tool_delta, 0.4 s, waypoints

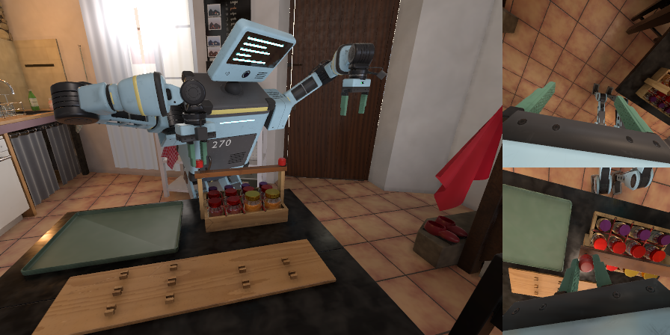R -168 220 680, -1 100 1, 78 0 62, 25. L 407 93 931, 0 100 0, -84 0 -55, 110. Base. Camera 1172, 0 33 94, 100 1 0

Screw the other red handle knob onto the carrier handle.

R501500510500499476476 L500500500 B500500500
